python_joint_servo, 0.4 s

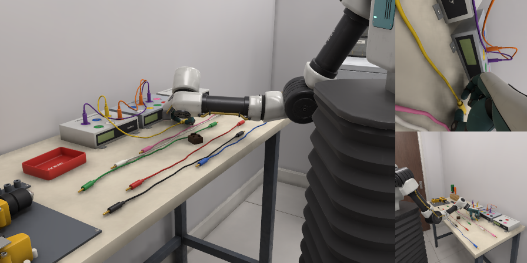R joints 18 15 75 -35 -78 24, 457 -483 1, -37 -49 -79, 80 -60 0, 10, tips 17 29 107, 17 65 108, 6 43 74, -10 40 66, -21 39 60. Torso joints 362. Base. Camera 364 706 390, 4 -94 -33, -100 -4 -1
arm.servo_j([0.322, 0.255, 1.312, -0.613, -1.358, 0.421])
arm.gripper.move(0.010)
arm.move_thumb(0.017, 0.029, 0.107)
arm.move_index(0.017, 0.065, 0.108)
arm.move_middle(0.006, 0.043, 0.074)
arm.move_ring(-0.010, 0.040, 0.066)
arm.move_little(-0.021, 0.039, 0.060)
torso.move(0.362)
base.move(0.000, 0.000, 0.000)

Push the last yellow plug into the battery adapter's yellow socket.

arm.servo_j([0.319, 0.254, 1.315, -0.613, -1.358, 0.421])
arm.gripper.move(0.002)
arm.move_thumb(0.017, 0.034, 0.107)
arm.move_index(0.018, 0.057, 0.108)
arm.move_middle(0.006, 0.044, 0.075)
arm.move_little(-0.021, 0.039, 0.059)
